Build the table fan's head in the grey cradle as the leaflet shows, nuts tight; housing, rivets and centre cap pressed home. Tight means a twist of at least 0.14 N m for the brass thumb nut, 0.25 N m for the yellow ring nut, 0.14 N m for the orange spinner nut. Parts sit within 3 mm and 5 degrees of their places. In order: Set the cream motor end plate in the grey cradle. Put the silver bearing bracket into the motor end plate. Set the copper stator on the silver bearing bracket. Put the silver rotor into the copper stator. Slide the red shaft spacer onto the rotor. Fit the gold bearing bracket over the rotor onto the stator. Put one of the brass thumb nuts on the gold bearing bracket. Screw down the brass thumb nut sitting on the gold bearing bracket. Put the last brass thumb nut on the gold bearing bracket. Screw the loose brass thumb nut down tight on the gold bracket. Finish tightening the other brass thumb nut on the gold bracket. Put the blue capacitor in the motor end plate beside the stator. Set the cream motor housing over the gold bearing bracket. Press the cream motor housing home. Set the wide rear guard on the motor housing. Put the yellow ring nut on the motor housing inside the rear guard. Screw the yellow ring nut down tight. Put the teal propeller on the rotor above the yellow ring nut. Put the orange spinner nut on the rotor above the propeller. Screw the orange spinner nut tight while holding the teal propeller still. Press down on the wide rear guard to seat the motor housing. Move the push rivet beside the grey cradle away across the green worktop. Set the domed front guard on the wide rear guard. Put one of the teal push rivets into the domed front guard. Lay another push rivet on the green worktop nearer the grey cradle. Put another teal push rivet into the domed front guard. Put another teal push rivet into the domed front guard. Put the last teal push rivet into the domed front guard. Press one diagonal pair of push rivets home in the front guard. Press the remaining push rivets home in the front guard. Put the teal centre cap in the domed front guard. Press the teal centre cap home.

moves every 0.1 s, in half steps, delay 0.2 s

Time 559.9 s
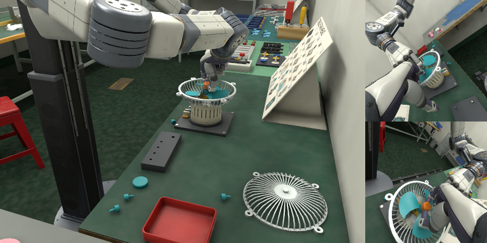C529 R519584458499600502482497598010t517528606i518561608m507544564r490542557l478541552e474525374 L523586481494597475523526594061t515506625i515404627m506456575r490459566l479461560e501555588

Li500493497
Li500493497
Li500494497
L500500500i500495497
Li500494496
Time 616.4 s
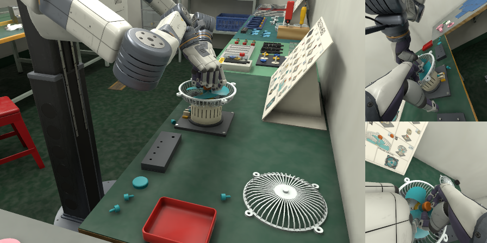C529 R519585456500600500578499437017t516524607i517570607m506543574r490540566l478540559e480542392 L513588480499596473503527596065t515506625i514394623m506457574r490459566l479461560e494556594

L500492500i499496497
L500492500i500495497
L500494500i501503501
L500496500i502505502
Li502505502
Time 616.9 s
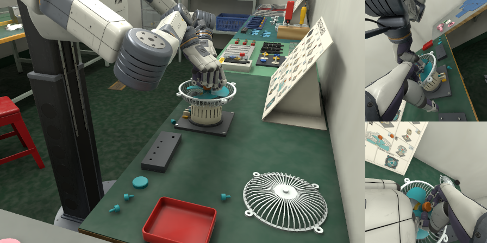C529 R519585456500600500578500437017t516524607i517570607m506543574r490540566l478540559e480542392 L513586480499597474502526597065t515506625i513394623m506457574r490459566l479461560e495556593

Li501501500
hold
Li500499500
Rt501505500i500495500
Li500497499
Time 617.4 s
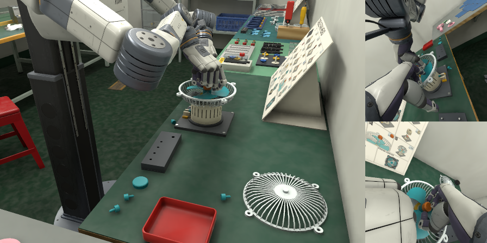C529 R519585456500600500578500437017t516524607i517570607m506543574r490540566l478540559e480542392 L513586480499597475502526597061t515506625i515404626m506457574r490459566l479461560e495556593

hold
Rt500498500i501495500
Ri501495500
Li500494498
Ri500495500 Li500496499
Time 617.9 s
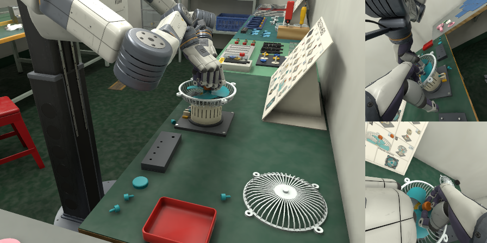C529 R519585456500600500578500437012t517527607i518564608m506543574r490540566l478540559e480542392 L513586480499597474502526597060t515506625i515404627m506457574r490459566l479461560e495556593

Rt500501500i500499500
Rt500503499i500498499r500500499
Rt501506498i501496497m500500497r500500497l501500497
hold
Rt500505498i501494497m500500497r500500497
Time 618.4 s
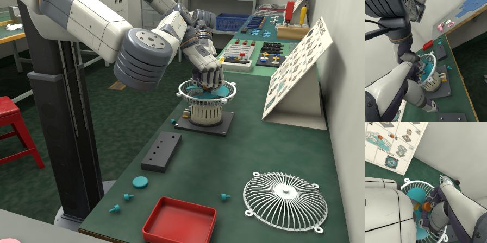C529 R519585456500600500578500437011t517526607i518561608m506543574r490540565l478540559e480542392 L513586480499597475502525597062t515506625i515402626m506457574r490459566l479461560e495556593

R500500500500498500500i501494498m500500497r500500497l501500498e502492498
R500500500500490500500t499503499m500500497l500500498e505476489
R500500500500482500500m500500497r500500497l500500498e506462481
R500500500500478500500i501493497m500500497r500500497l500500498
R502502500500476500500
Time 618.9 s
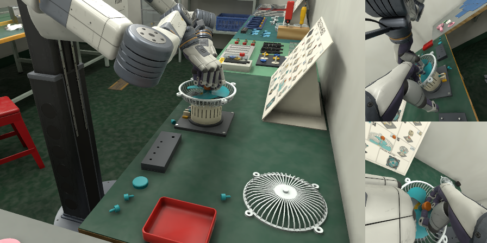C529 R519585456501600500581499441009t518529607i518562609m506543568r490540561l479540555e481540391 L513586480499597474502526597062t515506625i515402626m506457574r490459566l479461560e495555593

R502502500500476500500t499502498m500500497r500501498l500501498
R500500500500476500500
R500500498500478502500
R502500500500478502500m500501498r500501499l500501499
R502502500500478500500e492484479
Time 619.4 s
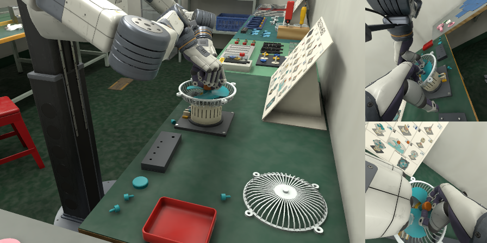C529 R519585456501600499591499459009t518529607i518562609m506543565r490541558l479541552e480534386 L513586480499597474502526597062t515506625i515402626m506457574r490459566l479461560e495555593

R500502500500476500500
R500500500500476500500t498502499m500501499r499501499l500501499e484500481
R502500500500478500500
R502500500500478500500
R502502500500478500500
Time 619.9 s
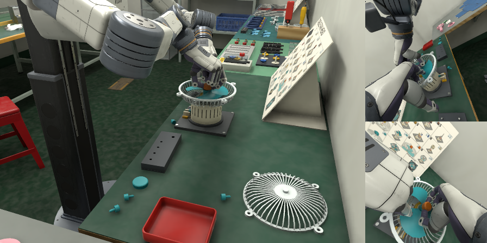C529 R519585456500600499598499478009t518529607i518562609m506545563r490542557l478542551e477532381 L513586480499597474502526597062t515506625i515402626m506457574r490459566l479461560e495555593

R502502500500476500500
R502500500500476500500
R502500500500478500500
R502502500500478500500
R502502500500476502500
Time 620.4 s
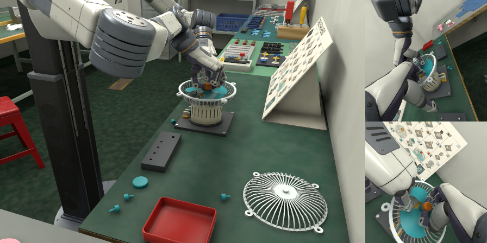C529 R520585457501600499600499499010t518529607i518562609m506545562r490542556l478542551e474530377 L513586480499597474502526597062t515506625i515402626m506457574r490459566l479461560e495555593

R502502500500476502500
R502502500500478500500e490484483
R502502500500478500500
R502502500500476500500
R502502500500476500500
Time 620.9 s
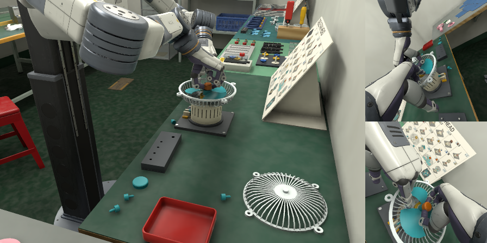C529 R520585457501600499598500519010t518529607i518562608m506545562r490542556l478542551e472527373 L513586480499597475502526597062t515506625i515402626m506457574r490459566l479461560e495555593

R502502500500478500500
R502502500500478502500
R502502500500478502500
R502502500500478500500
R502502500500476500500
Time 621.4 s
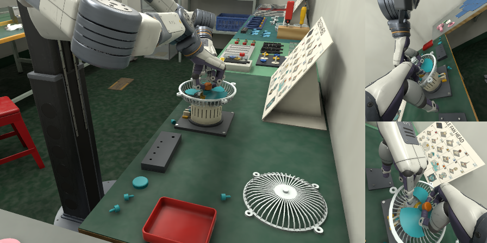C529 R520585457500600499592500538010t518529607i518562608m506545562r490542556l478542551e470524370 L513586480499597474502526597062t515506625i515402626m506457574r490459566l479461560e495556593

R502502500500478502500
hold
hold
R502502500500500500500
hold
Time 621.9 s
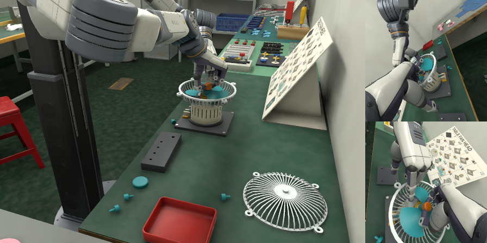C529 R520585457500600499585500552010t518529607i518562608m506545562r490542556l478542551e468521368 L513586480499597475502526597062t515506625i515402626m506457574r490459566l479461560e495556593

hold
L504500500500502500500
L508498499500504500500
L516498500500508500500
L520498500500510500500
L524496500500512500500
L526496499500514500500
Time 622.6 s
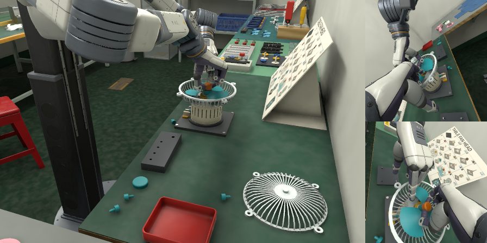C529 R520585457500600499585500553010t518529607i518562608m506545562r490542556l478542551e468521368 L515586480498597475505526597062t515506625i515402626m506457574r490459566l479461560e496555593

L528496501500514500500
L526496501500514500500
L526494501500514500500
L522494500500514500500
L518496500500510500500
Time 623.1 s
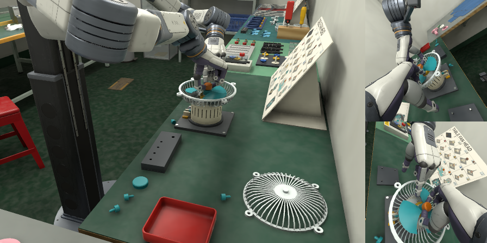C529 R520585457500600499585500552010t518529607i518562608m506545562r490542556l478542551e468521368 L521585480496597475516526595062t515506625i515402626m506457574r490459566l479461560e500554590

L512498501500506500500
hold
hold
hold
R502502500500492500500e502490500
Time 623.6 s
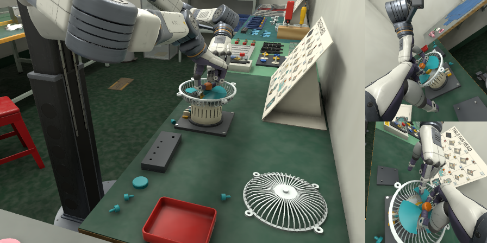C529 R520585457500600499585500552010t518529607i518562608m506545562r490542556l478542551e468521368 L525584480494597475524526594062t515506625i515402626m506457574r490459566l479461560e503554588

R502502502500482500500e502480496
R502502502500476500500
R502502502500476500500
R502502500500476502500
R502502500500476502500
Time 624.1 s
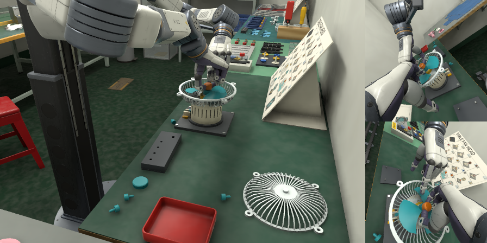C529 R520585457501600499580500561010t518529607i518562608m506545562r490542556l478542551e469518368 L525584480494597475524526594062t515506625i515402626m506457574r490459566l479461560e503554588

R502502500500476500500
R502502500500476500500
R500502502500476500500
R502502502500476500500
R502502502500476502500
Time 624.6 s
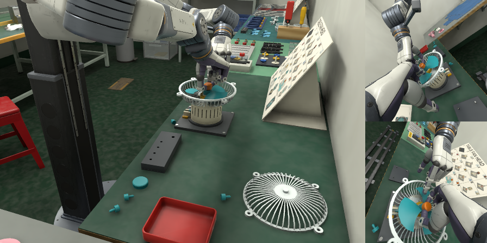C529 R520585457501600499565500576010t518529607i518562608m506545562r490542556l478542551e469514368 L524584480494597475524526594062t515506625i515402626m506457574r490459566l479461560e503554588

R500502500500476502500
R500502502500476500500
R502502502500478500500
R502502500500486500500
Li500497499
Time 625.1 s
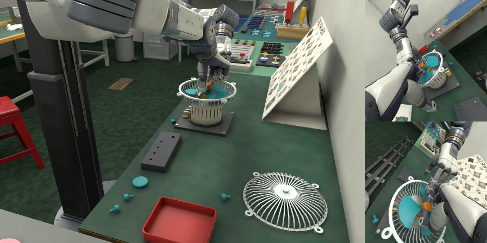C529 R520585458501600499548500587010t518529607i518562608m506545562r490542556l478542551e471510369 L525584480494597475524526594062t515506625i515402626m506457574r490459566l479461560e503554588

hold
Li499496498
hold
Li499495498
Li499494497
Li499494497
Li499492496
L504500500500502500500i499491496
L506502499500504500500i499489495
L506502497498506500500i499489495
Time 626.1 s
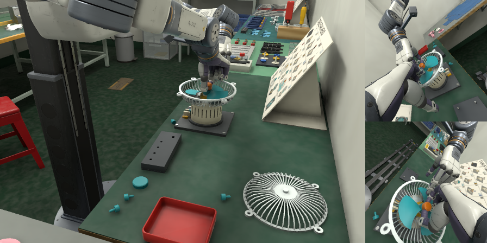C529 R520585458501600499543500590010t518529607i518562608m506545562r490542556l478542551e471510369 L524584480494597475524526594062t515506625i515401626m506457574r490459566l479461560e503554588

L508500497498506500500i499488494
Li499488494
Li499487493
L504498498500500500500i499487493
Li498488494
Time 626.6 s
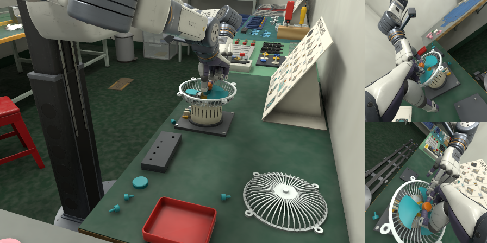C529 R520585457501600500543500590010t518529607i518561608m506545562r490542556l478542551e471510369 L525584481493597475528526592064t515506625i515398625m506457574r490459566l479461560e504554586

Li498489494
L502498496i498490494
L502502496i498490494
L502504496i498490494
L504508498i497490494
R502500500500500500500 L502500500500500500500i497491494
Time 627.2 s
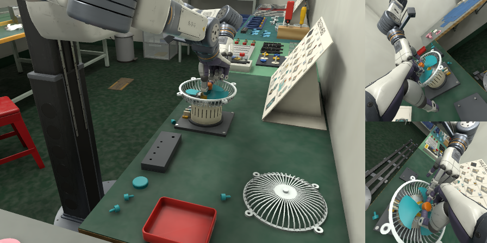C529 R520585457501600500543500590010t518529607i518561608m506545562r490542556l478542551e471510369 L525584481493597475529526592065t515506625i516395624m506457574r490459566l479461560e504554586

L502498498i497492495
Li498492495
R500502500 Li498493495
Li498493495
Li498493495
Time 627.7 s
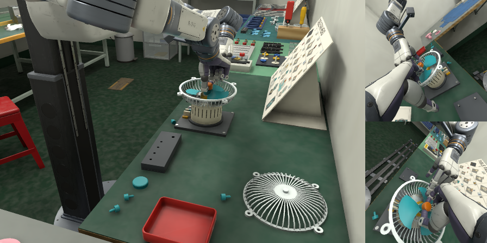C529 R520585457501600500544500590010t518529607i518562608m506545562r490542556l478542551e471510369 L525585481492597475529526592066t515506625i514393623m506457574r490459566l479461560e504554586

Li498493495
L504500498i499493495
L504504498
L504508498i499496496
L504512498i498497498
L504514498i498500500
Li498502502
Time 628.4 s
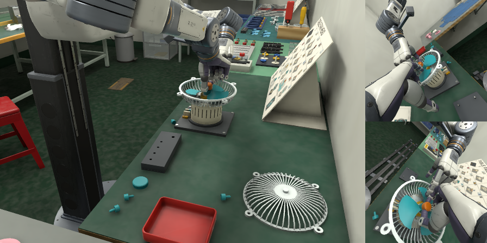C529 R520585457501600500544500590010t518529607i518562608m506545562r490542556l478542551e471510368 L526586481492597475529526592067t515506625i515391620m506457574r490459566l479461560e504554586

Li498505502
Li498507503
Li498507503
Li498507503
L502506500i498507502
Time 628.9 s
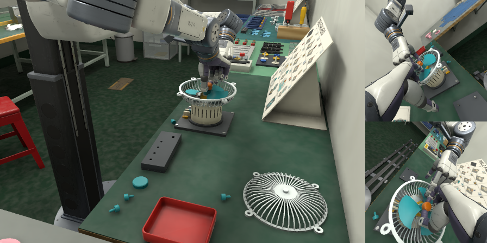C529 R520585457501600500544500590010t518529607i518562608m506545562r490542556l478542551e471510369 L526587480492596475529526592065t515506625i515394623m506457574r490459566l479461560e503555586

L502510500i499508502
Li499508502
R502502500t497503498i502492496r500501499 L502510500i499509502
R502504500 L502512500502498500500i500510503
R500506498500514500500e494516497 Li500510503
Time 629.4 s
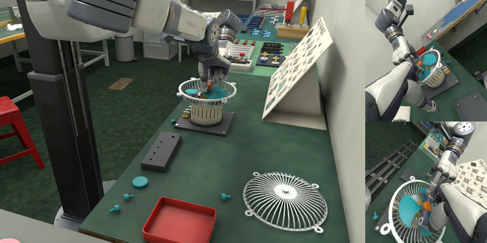C529 R520585457501600500544500590010t518529607i518562609m506545562r490542556l478542551e471510369 L526587480492596474529527592064t515506625i514396624m506457574r490459566l479461560e503555586

R500506498500540500500e479554490 Li500511503
R502506496500562502500e473576491 L502512500
R503504494500578500500 Li501511502
R503502494500584498500 Li502512502
R504502496502586498500
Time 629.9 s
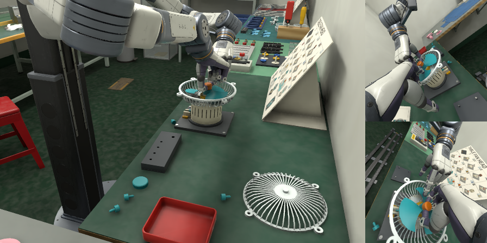C529 R520585457500600500568500573009t515530607i519561608m506545562r490543556l478542551e468518367 L526587480493596473528528592063t515506625i513398625m506457574r490459566l479461560e502556586

R503502494502588500500 Li502513503
R503502494500588500500e528548543
R501502494500588498500 L502514502i502514503
R501502494500588498500e542534560 Li502515503
R501502494500588500500e545530566
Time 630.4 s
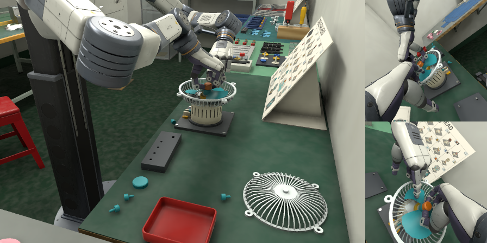C529 R520585457500600500600500507009t516530607i519561608m506545562r490543556l478542551e469533373 L526587480493596473528528592064t515506625i514398624m506457574r490459566l479461560e502556586

R501502494500586500500 Li501516503
R500502496500578500500e537524565 Li501517503
R502500496498548500500t500502498e528500539
R502496496498518500500t500502499i500495498e517484512 Li501518504
Rt500501499i500499499 Li501518503
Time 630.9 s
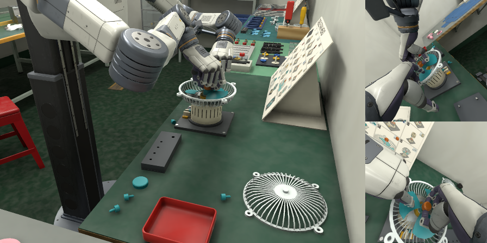C529 R519585457502600500580499439009t516529607i519561608m506545562r490543556l478542551e479542389 L526587480492596472528529592063t515506625i515398625m506457574r490459566l479461560e502556586

R502498496500500502500t499499500i500501500 Li501518503
Rt499497499i500503499 Li502518503
Rt499495499i500506499m500500501r500500501
Rt499494500i499509499m500499505r500499502l500500503 L502514504
Rt500495500i499506500m500499506r500498506l500499504
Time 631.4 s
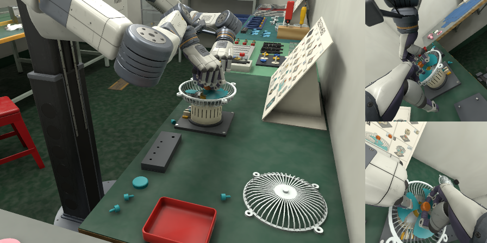C529 R519585456501600499577499436013t516526607i519563608m506545562r490543556l478542551e481540392 L526587480492596472528529591062t515506625i515401625m506457574r490459566l479461560e502556586

R502500500t501498500m500500506r500499504l501497506
Rt501502499i499500500m500500506r500499506l501498503
Rm500500505r500499505
Rt500503500m500499504l500500502 Li500516502
Rr500500502 L500514504
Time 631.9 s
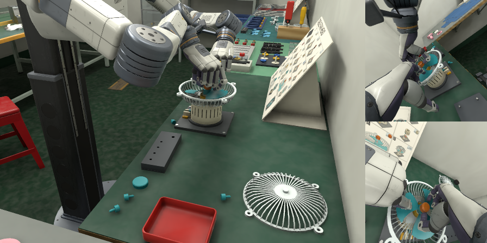C529 R519585456501600500577499437020t517522607i517570608m506544571r490541562l478540556e481540391 L526587480492596472528529592062t515506625i516401626m506457574r490459566l479461560e502556586

Rt500501500r500500501
Rm500500501r500500501l500500501
Li501514502
Rl501500501
Li502513502
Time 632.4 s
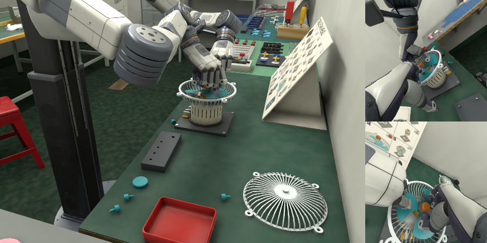C529 R519585456501600500577499437018t517524607i517570608m506543574r490540566l478540558e481540391 L526587480492596472528529592061t515506625i514403626m506457574r490459566l479461560e502556586

R502502500500484500500t501501500 Li502512502
R502500500500446500500l500499501
R502500498500414500500e469450427 Li501512502
R500500498498398500500 Li501512502
R500500498498396500500 Li501511502
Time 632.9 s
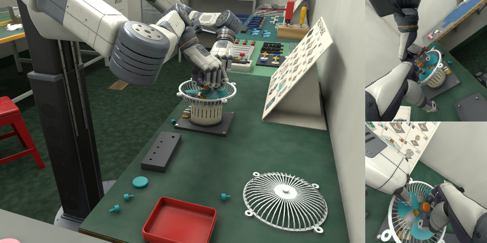C529 R519585456501600500590499457017t517524607i517570608m506544574r490540566l479539559e480538388 L526587480492596472528529592061t515506625i515402626m506457574r490459566l479461560e502556586

R500502498500394502500t499500500e449442431
R500502498500394502500 Li501510502
R502500498500396502500 Li501510502
R500500500502402502500e494414478 Li501510502
R502500500502416502500 Li501509502
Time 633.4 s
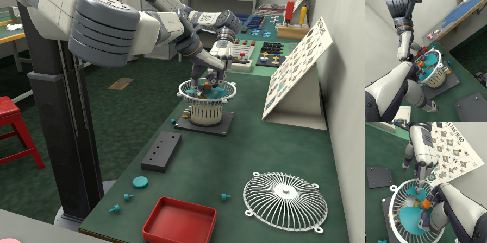C529 R519585456501600498589500545017t517525606i517570608m506544574r490540566l478539560e469523369 L526587480492596472528529592061t515506625i515402626m506457574r490459566l479461560e502556586

R504500498502430500500i500499500
R504500498502438500500
R504500498500438500500e511498509 Li501509501
R504500500500436502500e502546504
R500500500500434502500e501578508 L500512500
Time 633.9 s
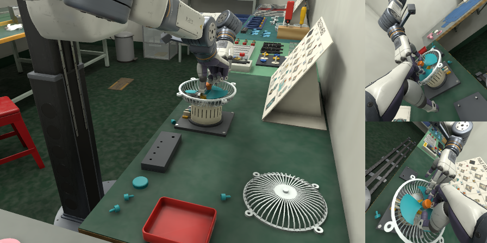C529 R519585456501600499542500591017t517525606i517570608m506544574r490540566l478539560e471506368 L526587480492596472528529592062t515506625i515402626m506457574r490459566l479461560e502556586

R498502498500424502500 Li500508501
R498504500498408502500i500498499
R500502500498396500500
R500502500500394500500
R502500504500420500500i500498499 Li500508502
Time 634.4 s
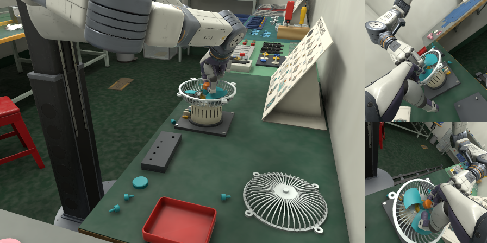C529 R519585456501600499475501597018t517525606i517571608m506544574r490540566l478539560e474519373 L526587480492596473528528592062t515506625i515401625m506457574r490459566l479461560e502556586

R503500512498458502500 L500514500
R503500514
Ri500501500 L500512500
hold
Rt500501500i500499501 Li501508502
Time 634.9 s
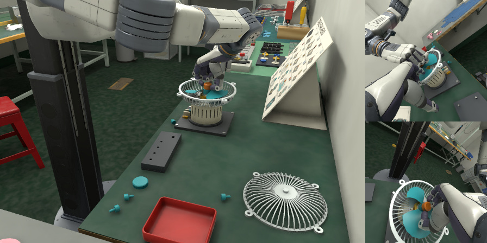C529 R519584458500600499434501575016t517525606i517569607m506544574r490540566l478539560e484522385 L526587480492596472528529592062t515506625i515401626m506457574r490459566l479461560e502556586

Rt501505500i500496501 L500514500i501507502
Ri500495500
Ri501495500
Rt500498500i501494500 Li501506501
Rt500497500 Li501505501
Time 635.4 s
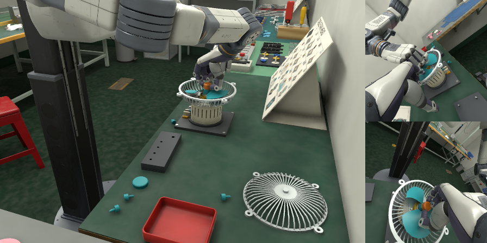C529 R519584458501600499435501576011t517528607i517566608m506544574r490540566l478539560e484522385 L526587480492596472528529592062t515506625i515402626m506457574r490459566l479461560e502556586

Rt500498499i500499499
Rt500502499i500498498m500500499r500500499l501500499
Rt500506498i500496497m500500497r500500497l501500497 Li501507501
R500502498i501495498
R500506498t501505499i501494498m500500497r500500497
R502506498502524500500m500500497r500500497l501501497e488498483 Li500506501
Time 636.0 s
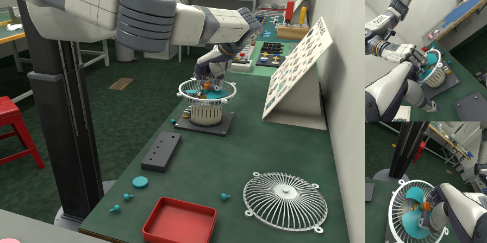C529 R519585458501600499435501576010t517528606i518562607m506544573r490540565l479539559e484522385 L526587480492596472528529592062t515506625i515401626m506457574r490459566l479461560e502556586

R504506498502558498500m500500497
R504506498500584498500m500500497r500500497 L500512498
R504506498502594500500m500500497r500500497l500500498e450490443 Li500507501
R504506498502592500500
R504506496502590500500t499504498m500500497r500501497l500500498
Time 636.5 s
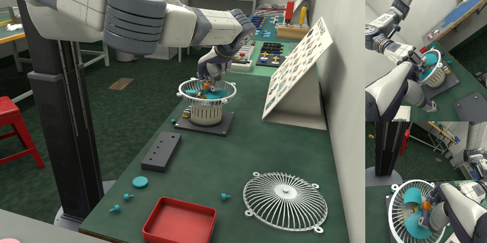C529 R520585458501600499464501593009t518529606i518562608m506544568r490540561l479540555e479521378 L526587480492596472528529592062t515506625i515401625m506457574r490459566l479461560e502556586

R504506496502586500500e473464469
R504506496502580500500e480480480 Li503505502
R506506497502576500500m500501498r500501499l500501499 L492512499i504503502
R504506498500576500500 L492512497
R502506498500578500500 L496514496506502499500i504500501
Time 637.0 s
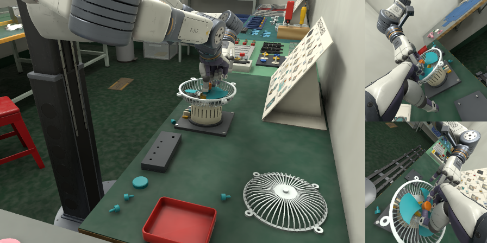C529 R520585457501600499537500593008t517530606i518563608m506544565r490541557l479540552e470515368 L527588481492596472527529592060t515506625i511404625m506457574r490459566l479461560e502555586

R504506498502584500500r499501499l500501499 L496514498i505500501
R504506498502590500500 L496514498
R504504496502594498500 Li505500500
R504504496500596498500 Li504499500
R504504498500596500500e540554560
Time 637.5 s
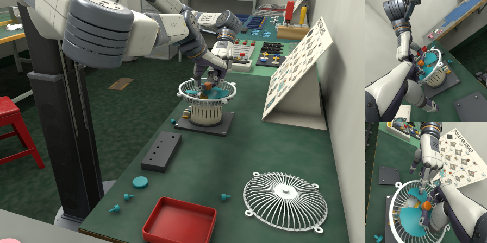C529 R520585457500600500588500548009t517530606i518563608m506545563r490542556l478541551e467525368 L526587480493596473527528592061t515506625i514403626m506457574r490459566l479461560e502555586

R504504498500596500500 Li503498499
R502506496500596498500e544548576 Li503498499
R502506496500594498500 Li503497498
R502504496500578500500e537524567 Li503496498
R504500496498544502500 Li503495497
